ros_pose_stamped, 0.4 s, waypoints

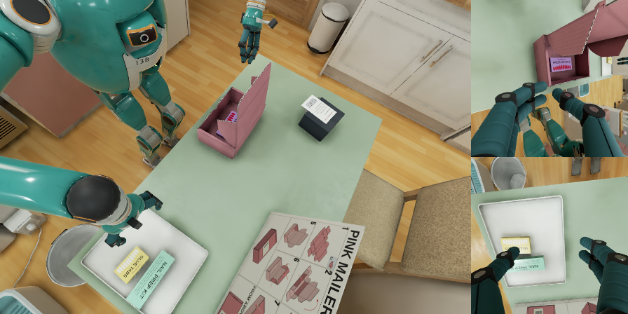R 479 -441 116, 0 1 -100, 6 100 1, 94, tips 0 -56 146, 12 55 147, -12 55 147. L 418 177 165, 24 -57 -78, -13 -82 56, 8, tips 0 13 146, 12 -12 146, -12 -12 146. Base. Camera 684 -423 717, -15 41 -90, 84 53 10
right_pose: {position: {x: 0.4793, y: -0.4411, z: 0.1161}, orientation: {x: -0.028, y: -1.000, z: -0.006, w: 0.001}}
right_gripper: {position: 0.0945}
right_thumb: {thumb_x: 0.0000, thumb_y: -0.0565, thumb_z: 0.1459}
right_index: {index_x: 0.0115, index_y: 0.0553, index_z: 0.1468}
right_middle: {middle_x: -0.0115, middle_y: 0.0549, middle_z: 0.1467}
left_pose: {position: {x: 0.4182, y: 0.1770, z: 0.1648}, orientation: {x: 0.944, y: -0.025, z: 0.134, w: 0.300}}
left_gripper: {position: 0.0077}
left_thumb: {thumb_x: 0.0000, thumb_y: 0.0130, thumb_z: 0.1458}
left_index: {index_x: 0.0115, index_y: -0.0118, index_z: 0.1463}
left_middle: {middle_x: -0.0115, middle_y: -0.0118, middle_z: 0.1465}
base: {forward: 0.0000, left: 0.0000, turn_left: 0.000}

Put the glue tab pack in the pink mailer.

right_pose: {position: {x: 0.5048, y: -0.5424, z: 0.1100}, orientation: {x: -0.046, y: -0.999, z: 0.001, w: -0.001}}
right_gripper: {position: 0.0950}
right_thumb: {thumb_x: 0.0000, thumb_y: -0.0555, thumb_z: 0.1459}
right_index: {index_x: 0.0115, index_y: 0.0556, index_z: 0.1470}
right_middle: {middle_x: -0.0115, middle_y: 0.0553, middle_z: 0.1467}
left_pose: {position: {x: 0.4182, y: 0.1770, z: 0.1647}, orientation: {x: 0.944, y: -0.025, z: 0.134, w: 0.300}}
left_gripper: {position: 0.0081}
left_thumb: {thumb_x: 0.0000, thumb_y: 0.0132, thumb_z: 0.1454}
left_index: {index_x: 0.0115, index_y: -0.0123, index_z: 0.1463}
left_middle: {middle_x: -0.0115, middle_y: -0.0122, middle_z: 0.1470}
base: {forward: 0.0002, left: 0.0000, turn_left: 0.000}
